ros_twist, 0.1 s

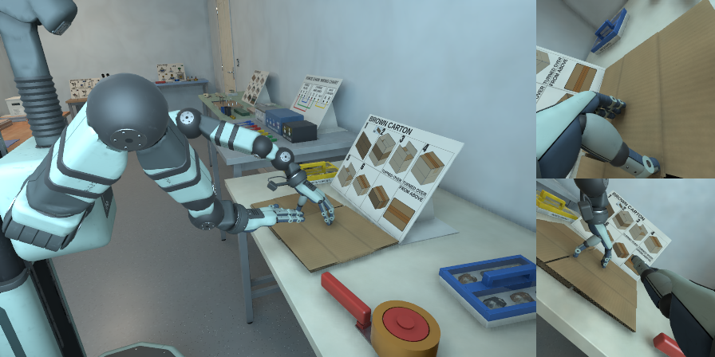R 485 -161 863, 35 24 -91, 93 1 36, 23, tips 46 88 62, 23 118 85, 4 129 86, -15 122 82. L 663 -41 803, 2 -2 -100, -69 73 -3, 81, tips 15 8 102, 18 -89 104, 3 -90 105, -11 -90 102. Base. Camera 277 -795 1282, 29 88 -38, 94 -33 -5

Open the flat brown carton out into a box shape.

right_twist: {linear: {x: -0.081, y: 0.119, z: -0.095}, angular: {x: -0.48, y: 0.62, z: 0.05}}
right_gripper: {position: 0.024}
right_thumb: {thumb_x: 0.000, thumb_y: 0.000, thumb_z: 0.000}
right_index: {index_x: 0.000, index_y: 0.000, index_z: 0.000}
right_middle: {middle_x: 0.000, middle_y: 0.000, middle_z: 0.000}
right_ring: {ring_x: 0.000, ring_y: 0.000, ring_z: 0.000}
left_twist: {linear: {x: 0.043, y: 0.003, z: 0.013}, angular: {x: 0.00, y: 0.03, z: 0.19}}
left_gripper: {position: 0.066}
left_thumb: {thumb_x: 0.000, thumb_y: 0.000, thumb_z: 0.000}
left_index: {index_x: 0.000, index_y: 0.000, index_z: 0.000}
left_middle: {middle_x: 0.000, middle_y: 0.000, middle_z: 0.000}
left_ring: {ring_x: 0.000, ring_y: 0.000, ring_z: 0.000}
cmd_vel: {linear: {x: 0.000, y: 0.000}, angular: {z: 0.00}}
